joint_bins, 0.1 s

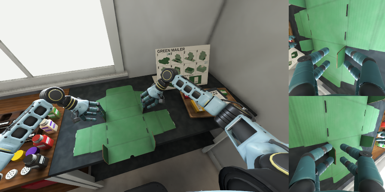R joints 47 38 -46 84 84 -81 -60, 528 -133 100, 0 54 -84, -1 84 54, 17, tips 19 -18 131, 19 15 130, -19 15 130, -19 -16 130. L joints 47 40 -47 86 85 -79 -58, 526 137 98, 1 -54 -84, -1 84 -54, 37, tips 18 27 131, 19 -26 132, -19 -25 131, -19 25 132. Torso joints 713. Base. Head -15 47. Camera 133 -20 612, 66 -18 -73, -26 -97 0

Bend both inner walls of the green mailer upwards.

123 139 130 135 130 126 125 109 128 128 128 128 127 128 128 127 128 128 129 128 122 140 130 137 130 128 127 102 128 128 128 128 128 128 128 128 128 128 128 128 128 128 128 128 128 128
